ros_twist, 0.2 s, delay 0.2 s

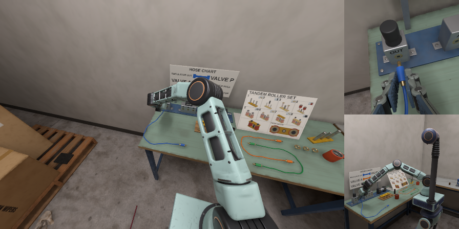R 666 390 100, 65 0 -76, 0 -100 1, 14. Base. Head 14 45. Camera -1 155 717, 69 17 -70, 25 -97 0

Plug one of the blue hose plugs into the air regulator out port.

twist: {linear: {x: 0.008, y: 0.000, z: -0.049}, angular: {x: 0.00, y: 0.00, z: 0.00}}
gripper: {position: 0.000}
cmd_vel: {linear: {x: 0.000, y: 0.000}, angular: {z: 0.00}}
head: {pan: 0.00, tilt: 0.00}
